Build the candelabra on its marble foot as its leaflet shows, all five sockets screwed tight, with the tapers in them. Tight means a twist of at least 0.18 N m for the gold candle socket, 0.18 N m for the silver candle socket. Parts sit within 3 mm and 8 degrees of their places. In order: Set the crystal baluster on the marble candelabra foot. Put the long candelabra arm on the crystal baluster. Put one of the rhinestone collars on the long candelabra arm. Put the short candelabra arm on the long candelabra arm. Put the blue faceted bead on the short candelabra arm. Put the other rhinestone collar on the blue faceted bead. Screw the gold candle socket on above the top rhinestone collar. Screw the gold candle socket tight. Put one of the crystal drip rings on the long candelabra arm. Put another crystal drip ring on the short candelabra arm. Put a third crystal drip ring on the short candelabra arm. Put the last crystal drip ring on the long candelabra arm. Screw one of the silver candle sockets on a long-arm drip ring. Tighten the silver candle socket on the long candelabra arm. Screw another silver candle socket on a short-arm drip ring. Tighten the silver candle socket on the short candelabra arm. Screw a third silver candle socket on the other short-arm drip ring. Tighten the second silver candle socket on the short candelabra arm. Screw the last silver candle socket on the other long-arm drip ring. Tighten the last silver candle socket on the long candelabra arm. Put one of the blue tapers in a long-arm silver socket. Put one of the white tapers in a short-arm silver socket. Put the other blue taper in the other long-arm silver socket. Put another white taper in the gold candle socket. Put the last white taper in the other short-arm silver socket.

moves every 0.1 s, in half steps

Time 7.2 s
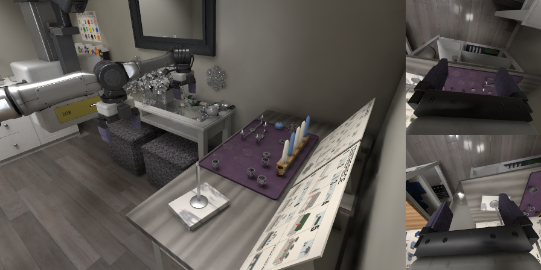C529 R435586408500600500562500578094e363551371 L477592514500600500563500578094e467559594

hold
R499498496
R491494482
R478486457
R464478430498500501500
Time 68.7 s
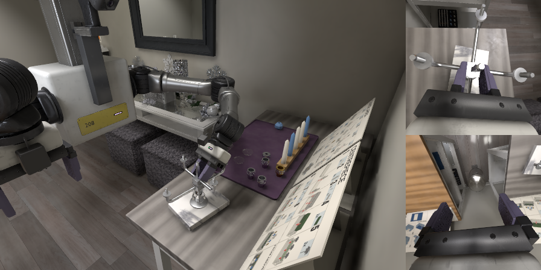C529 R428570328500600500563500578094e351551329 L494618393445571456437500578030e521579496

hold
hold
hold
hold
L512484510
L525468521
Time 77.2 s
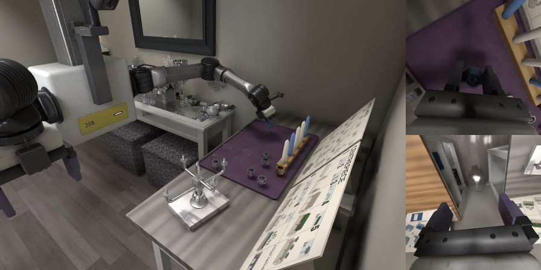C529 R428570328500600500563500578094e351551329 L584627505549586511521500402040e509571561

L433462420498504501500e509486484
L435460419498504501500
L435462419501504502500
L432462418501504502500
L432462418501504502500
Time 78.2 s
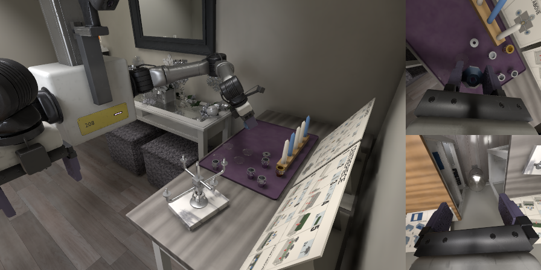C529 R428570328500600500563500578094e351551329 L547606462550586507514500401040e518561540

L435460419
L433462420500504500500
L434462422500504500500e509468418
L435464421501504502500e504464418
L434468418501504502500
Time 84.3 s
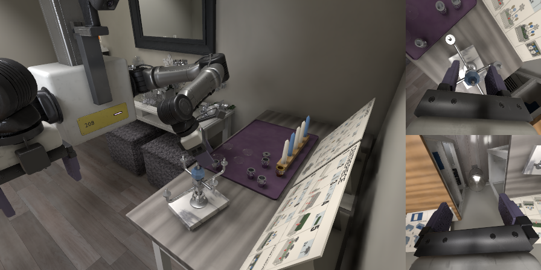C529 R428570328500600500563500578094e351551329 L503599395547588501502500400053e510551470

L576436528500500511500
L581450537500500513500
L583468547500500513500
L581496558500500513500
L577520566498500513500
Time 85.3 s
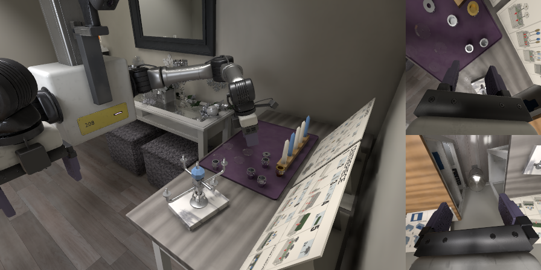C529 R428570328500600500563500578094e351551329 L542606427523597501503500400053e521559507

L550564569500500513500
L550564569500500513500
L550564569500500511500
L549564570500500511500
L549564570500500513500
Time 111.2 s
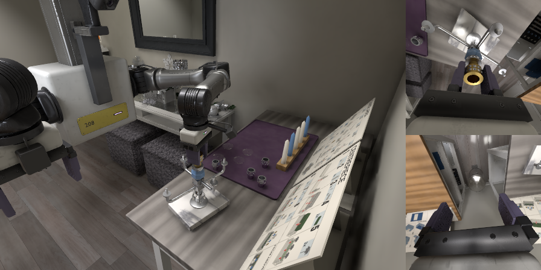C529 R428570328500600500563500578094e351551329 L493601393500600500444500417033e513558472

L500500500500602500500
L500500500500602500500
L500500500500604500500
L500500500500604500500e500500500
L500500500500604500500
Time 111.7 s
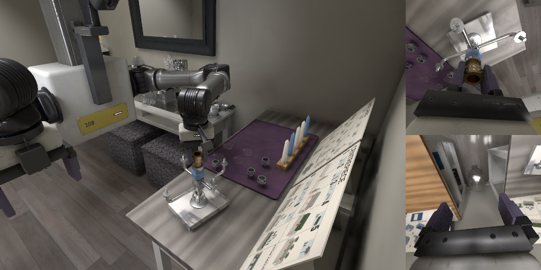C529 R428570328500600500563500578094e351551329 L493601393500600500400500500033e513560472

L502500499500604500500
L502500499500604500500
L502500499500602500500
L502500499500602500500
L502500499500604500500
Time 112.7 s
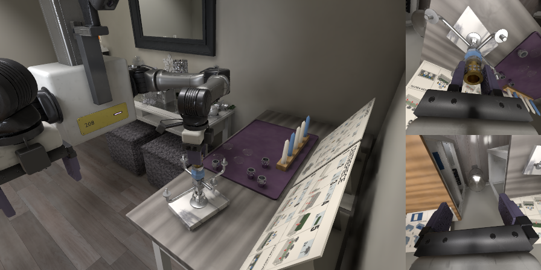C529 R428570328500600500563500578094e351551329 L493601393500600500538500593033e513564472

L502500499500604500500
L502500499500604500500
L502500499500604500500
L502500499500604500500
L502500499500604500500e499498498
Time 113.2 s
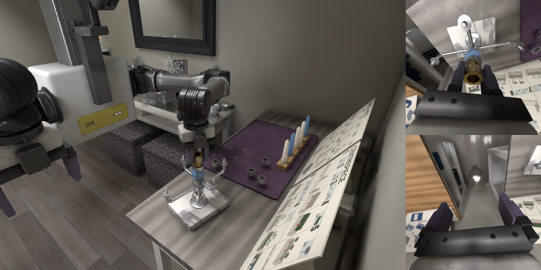C529 R428570328500600500563500578094e351551329 L493601393500600500596500529033e513565472

L502500499500596500510
L502500499500560500508
hold
hold
hold
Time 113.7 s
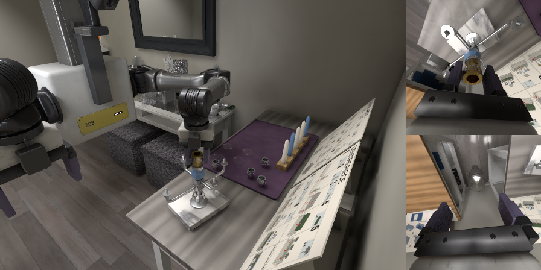C529 R428570328500600500563500578094e351551329 L493601393500600500599500483043e513565472

hold
hold
hold
L499500498500456500500
L499500498500414500500
L500500500500398500500
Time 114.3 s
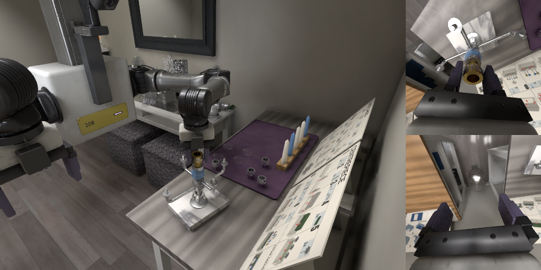C529 R428570328500600500563500578094e351551329 L493601393500600500600500506041e513565472

L501500502500396500500
L500500500500396500500
L500500500500396500500
L500500500500396500500
L500500500500398500500e499490498
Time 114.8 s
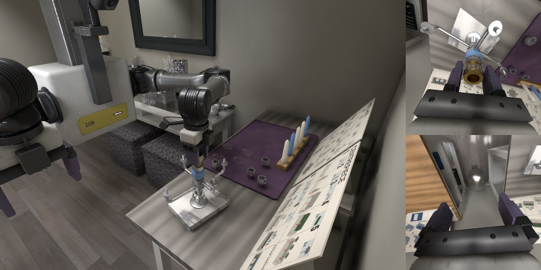C529 R428570328500600500563500578094e351551329 L493601393500600500542500591041e513564472

L500500500500398500500
L500500500500396500500
L500500500500396500500
L500498500500398500500
L500500500500398500500
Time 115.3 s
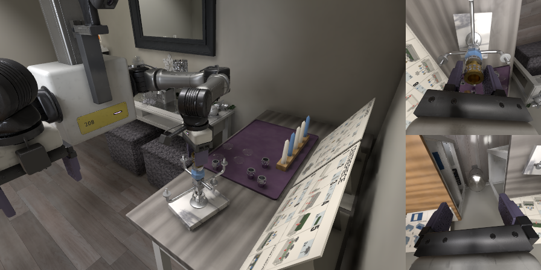C529 R428570328500600500563500578094e351550329 L493601393500600500448500585041e513562472

L500500500500396500500
L500500500500396500500
L500500500500396500500e499488503
L500500500500396500500
L500498500500396500500
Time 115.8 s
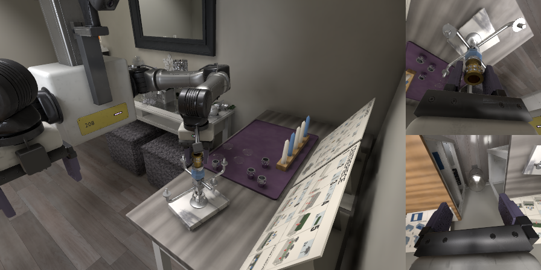C529 R428570328500600500563500578094e351551329 L493601393500600500401500514041e513561472

L500498500500398500500
L500500500500398500500
L500502500500396500500
L500500500500396500500
L500500500500396500500
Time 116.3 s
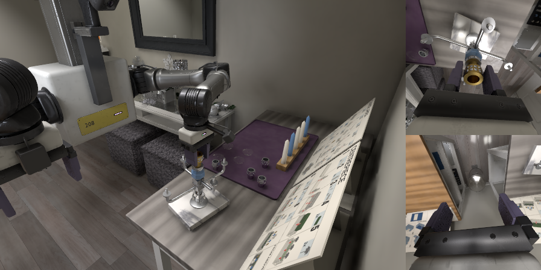C529 R428570328500600500563500578094e351551329 L493601393500600500441500419041e513559472

L500500500500404500460
L500500500500440500500
hold
hold
hold
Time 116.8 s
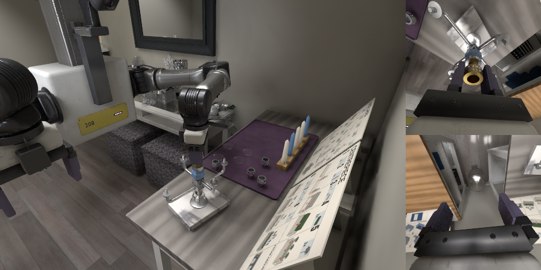C529 R428570328500600500563500578094e351551329 L493601393500600500484500401033e513558473

hold
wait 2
L500500500500544500500
L500500500500586500500
L500500500500602500500
L500500500500604500500
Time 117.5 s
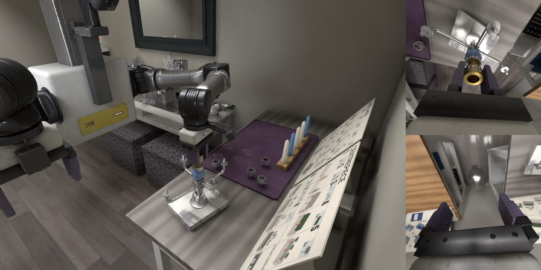C529 R428570328500600500563500578094e351551329 L493601393500600500437500422033e513559472

L500500500500604500500e500500500
L500500500500602500500
L501500502500602500500
L501500502500604500500
L501500502500604500500
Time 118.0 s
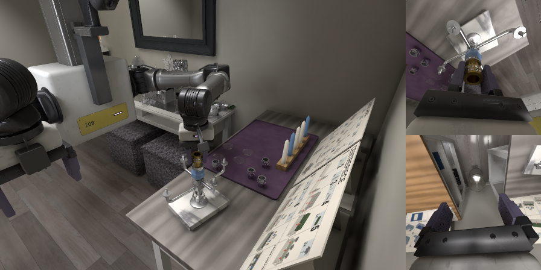C529 R428570328500600500563500578094e351551329 L493601393500600500400500509033e513561472

L503500501500604500500
L503500501500604500500
L503500501500602500500
L503500501500602500500
L503500501500604500500
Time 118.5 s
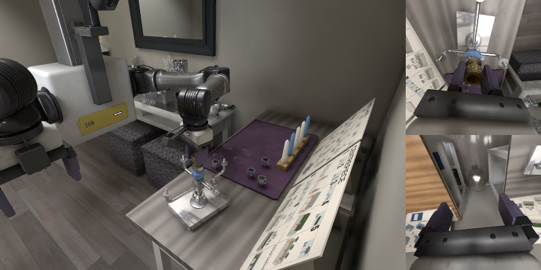C529 R428570328500600500563500578094e351551329 L493601393500600500452500588033e513563472

L503500501500604500500
L504500499500602500500
L504500499500602500500
L504500499500604500500
L504500499500604500500e500498500
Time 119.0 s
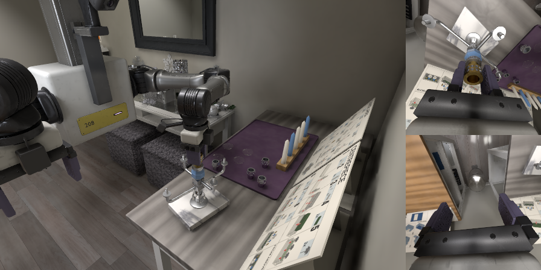C529 R428570328500600500563500578094e351551329 L493601393500600500546500589033e513564472

L504500499500604500500
L502500499500604500500
L502500499500602500500
L501500497500602500500
L501500497500596500510
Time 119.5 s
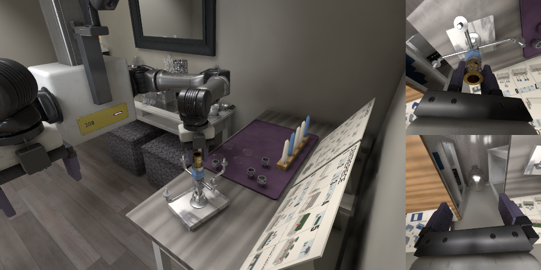C529 R428570328500600500563500578094e351551329 L493601393500600500599500511033e513565472

L501500497500560500508
L501500497500522500500
hold
hold
hold
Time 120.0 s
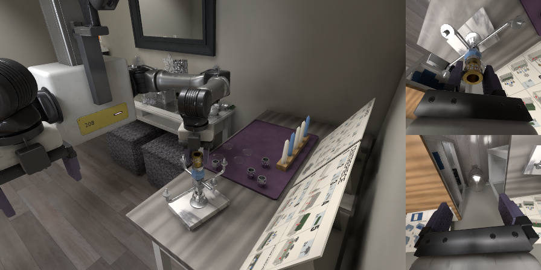C529 R428570328500600500563500578094e351551329 L493601393500600500599500484041e513565472

hold
hold
L500500500500456500500
L500500500500412500500
L500500500500398500500
L500500500500396500500
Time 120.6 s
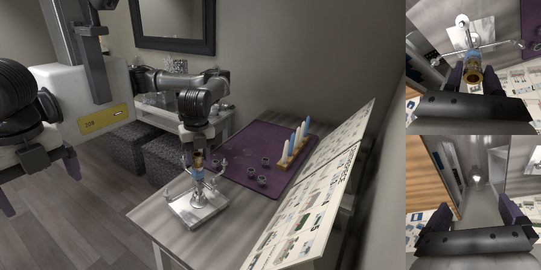C529 R428570328500600500563500578094e351551329 L493601393500600500594500535041e513565472

L500500500500396500500
L500500500500396500500e500492500
L500500500500396500500
L500500500500398500500
L500500500500398500500
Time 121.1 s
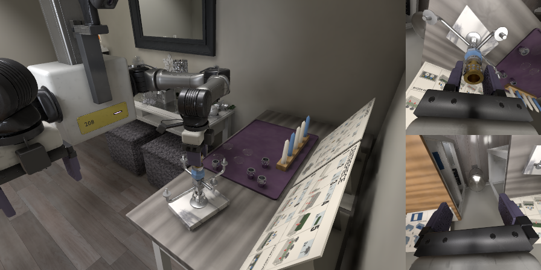C529 R428570328500600500563500578094e351550329 L493601393500600500532499595041e513564472

L500498500500396500500
L500500500500396500500
L500500500500396500500
L500500500500396500500e499486504
L500500500499398498500
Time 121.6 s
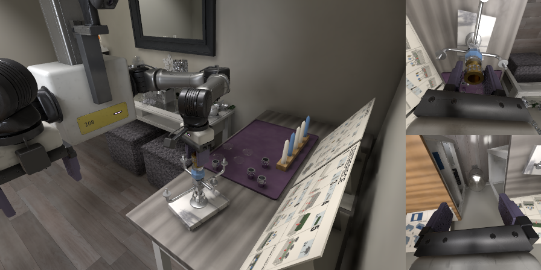C529 R428570328500600500563500578094e351551329 L493601393500600501439499579041e513562472

L500500500499398498500
L500500500498396501500
L500500500500396500500
L500500500500396500500
L500500500500396500500
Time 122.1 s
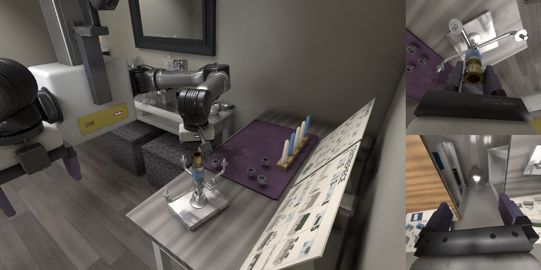C529 R428570328500600500563500578094e351551329 L493601393500600500401500484041e513560472

L500500500500398500500
L500500500500396500500
L500500500500396500500
L500500500500398500500
L500500500500404500460
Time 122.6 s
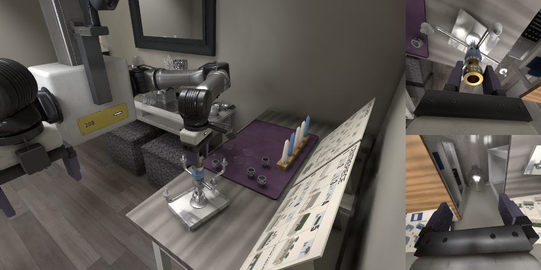C529 R428570328500600500563500578094e351551329 L493601393500600500459500409041e513559472

L500500500500440500500
L500498500500478500500
hold
L500500500
hold
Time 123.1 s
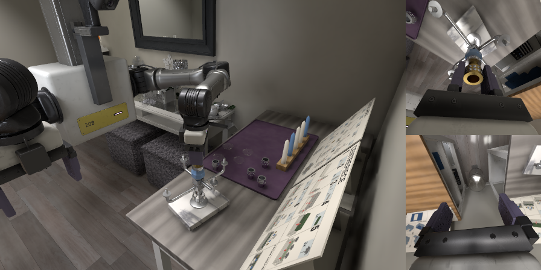C529 R428570328500600500563500578094e351551329 L493601393500600500485500401033e513558472

hold
hold
L500500500500544500500
L500500500500586500500
L500500500500600500500
L500500500500600500500
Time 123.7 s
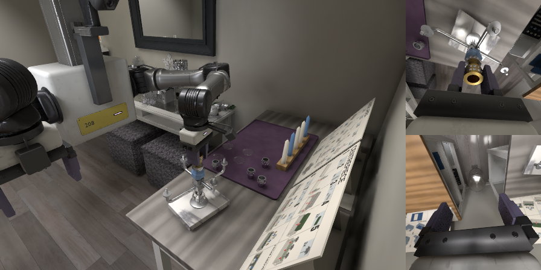C529 R428570328500600500563500578094e351551329 L493601393500600500446500416033e513559472

L500500500500600500500
L500500500500600500500
L500500500500600500500
L501500502500600500500e501500502
L501500502500600500500
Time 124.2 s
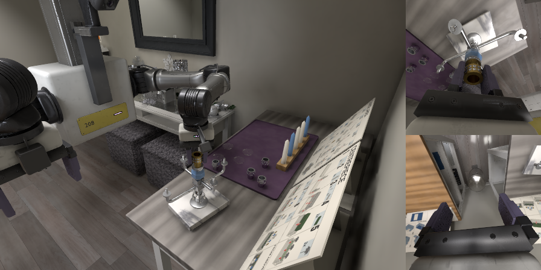C529 R428570328500600500563500578094e351551329 L493601393500600500400500504033e513561472

L501500502500600500500
L503500501500600500500
L503500501500600500500
L503500501500600500500
L503500501500600500500
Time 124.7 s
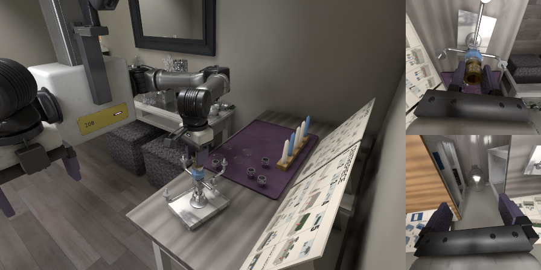C529 R428570328500600500563500578094e351551329 L493601393500600500437500578033e513563472

L503500501500602500500
L503500501500602500500
L504500499500600500500
L504500499500596500500
L504500499500582500500
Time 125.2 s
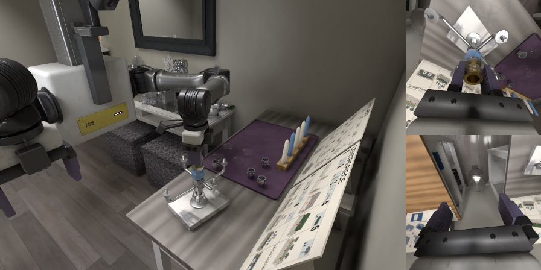C529 R428570328500600500563500578094e351551329 L493601393500600500527500596033e513564472

L504500499500564500500
L502500499500544500500
L500500500500530500500
L500500500500516500500
hold
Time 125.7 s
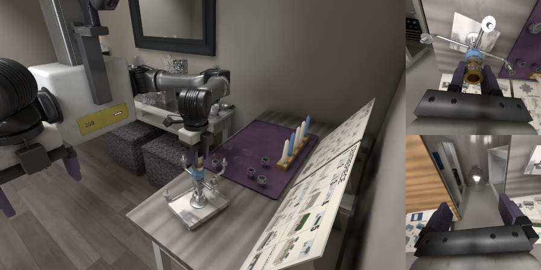C529 R428570328500600500563500578094e351551329 L493601393500600500567500574033e513565472

hold
L500500500500546500500
L500500500500582500500
L501500502500560500500
L501500502500522500500
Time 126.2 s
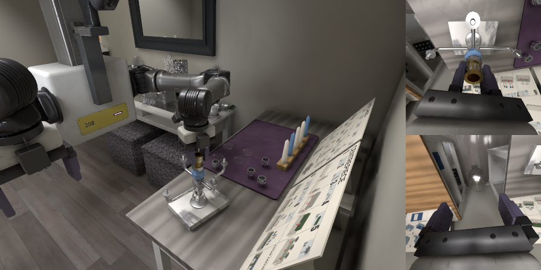C529 R428570328500600500563500578094e351551329 L493601393500600500590500544031e513565472

hold
hold
L501500502500502500515
hold
hold
hold
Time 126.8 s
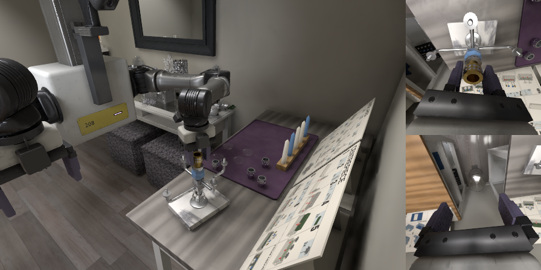C529 R428570328500600500563500578094e351551329 L493601393500600500591500542045e513565472

hold
hold
hold
hold
L499478503e499478503
L499456509502496499500e499470504
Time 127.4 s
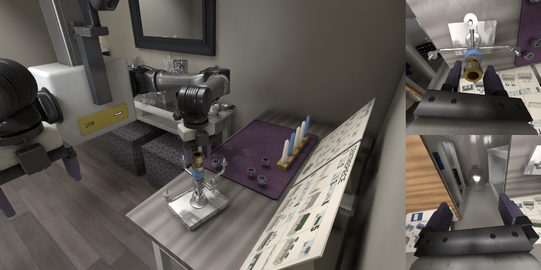C529 R428570328500600500563500578094e351551329 L493600393500600500591500542046e513564472

L501442538505486502500e508466529
L502440570506474504524e516460551
L508454586508468505500e521466569
L512474587508464505500
L523502581509464507500
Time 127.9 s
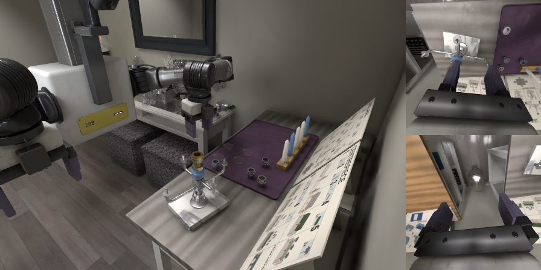C529 R428570328500600500563500578094e351551329 L495587413496600506576500565055e517555486

L533524573507464508500
L542544570508462510500
L547556566508464510500
L550566561507464508500
L553570558507464508500e507536566
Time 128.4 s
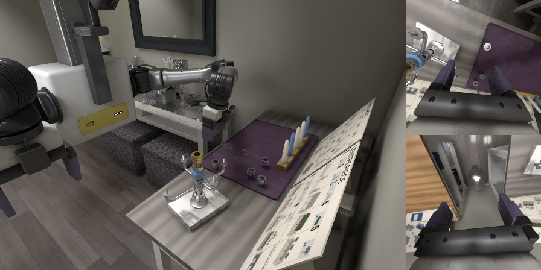C529 R428570328500600500563500578094e351551329 L508601431485598509550500587070e522564506

L555574557505466509500e503532567
L554574555503466509500
L553574553503466509500
L553576553503466509500
L553576553501466508500
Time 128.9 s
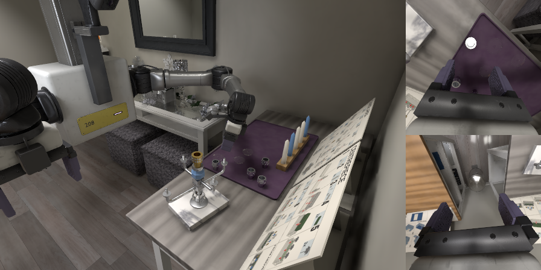C529 R428570328500600500563500578094e351551329 L523622445473596505519500598070e522574522

L553572551501466508500
L549566546501468508500
L542558540501474508500
L530542530499482504500
L519526517501488502500
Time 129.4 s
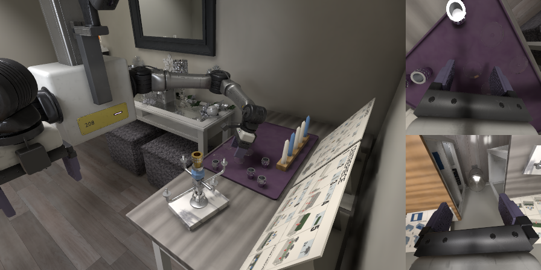C529 R428570328500600500563500578094e351551329 L533636456467594499496500600070e520581532

L512512509500494500500
L505506502500498500500
hold
hold
hold
L500512500
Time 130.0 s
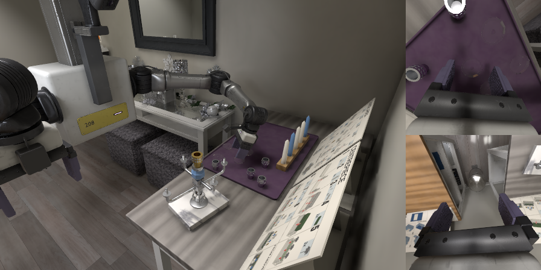C529 R428570328500600500563500578094e351551329 L535638457466594498493500600070e519582533

L500526500
L498536501
L500534500
L500528500
L500518500
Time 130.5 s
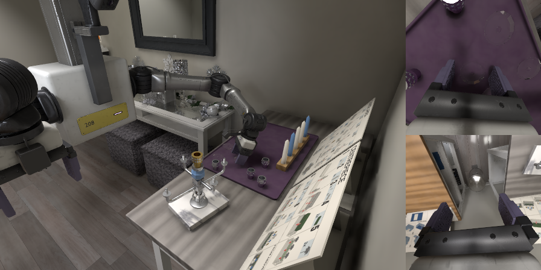C529 R428570328500600500563500578094e351551329 L534646457466594498493500600070e519585531

L500508500
hold
L501500502500500500478
hold
L500500500
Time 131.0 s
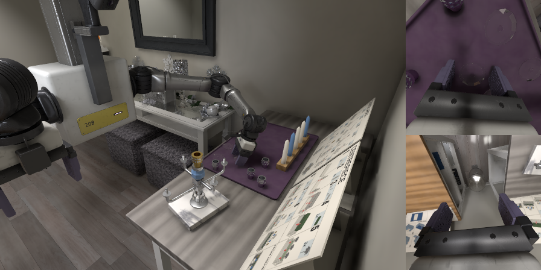C529 R428570328500600500563500578094e351551329 L535647457466594498493500600068e519586531

Le502490499
hold
hold
L500500500
hold
hold
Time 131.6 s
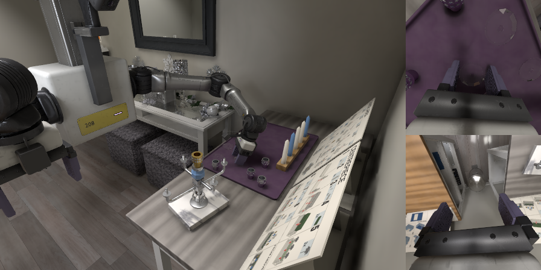C529 R428570328500600500563500578094e351551329 L535647457466594498493500600053e519584531

L497478497
L495454491
L488430479
L478416470
L473408461
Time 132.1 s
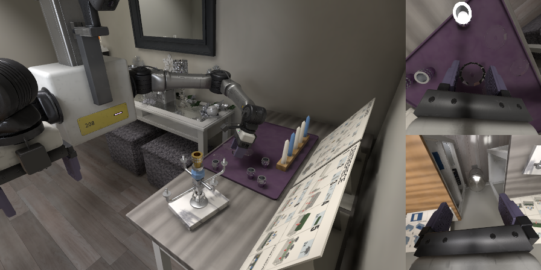C529 R428570328500600500563500578094e351551329 L532633453467594498493500600053e520580530

L471406460
L471406460
L473406461
Re502500499 L473408461e505458466
L471408460500502500500e503456463
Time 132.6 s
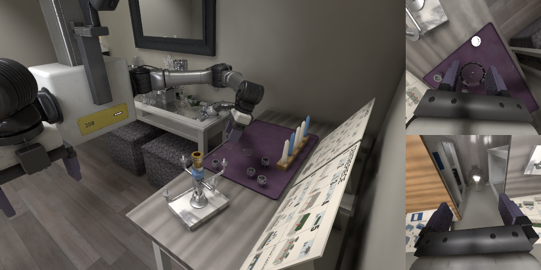C529 R428570328500600500563500578094e351551329 L524607442467594498493500600053e522570523

L466414453e503460450
L461424444e501464444
L452438432e499468432
L447452424498502501500e496474425
L443468419e493480422
